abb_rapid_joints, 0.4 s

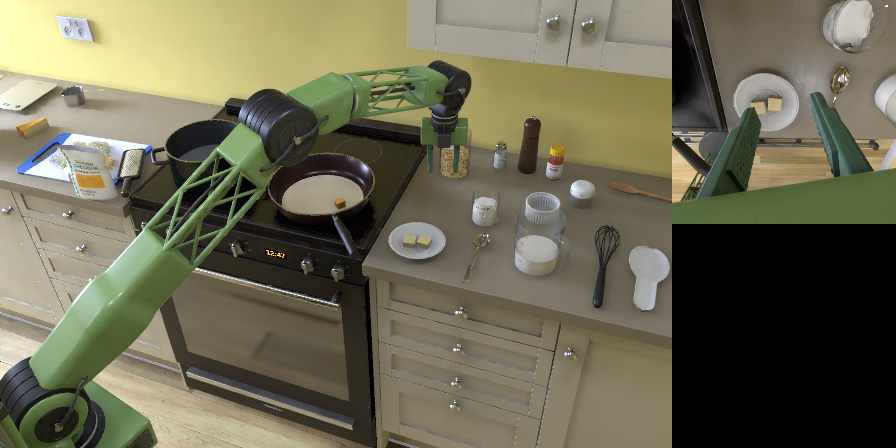R joints 17 55 50 0 76 -45, 1062 -302 1103, 0 0 -100, 48 -88 0, 51. Torso joints 673. Base. Camera -233 -992 2099, 61 49 -62, 59 -81 -7
MoveAbsJ [16.8,54.7,49.7,-0.1,75.7,-45.3], vmax, fine, tool0;
g_MoveTo 51.2;
Set_torso [672.9];
Set_base [0.0,0.0,0.0];

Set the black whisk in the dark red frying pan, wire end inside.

MoveAbsJ [19.0,58.9,40.1,0.1,81.1,-41.9], vmax, fine, tool0;
Set_base [0.0,0.2,0.0];
